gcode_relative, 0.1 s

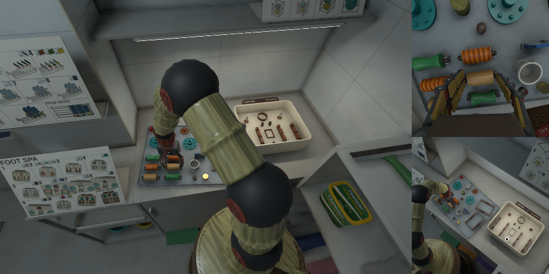R 525 36 869, 0 0 -100, -60 -80 0, 72. Base. Camera 40 152 1738, 50 -32 -81, -54 -84 0

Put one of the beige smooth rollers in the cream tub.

G91 G1 X0.0 Y0.0 Z0.0 A0.0 B0.0 C0.0 S51.2
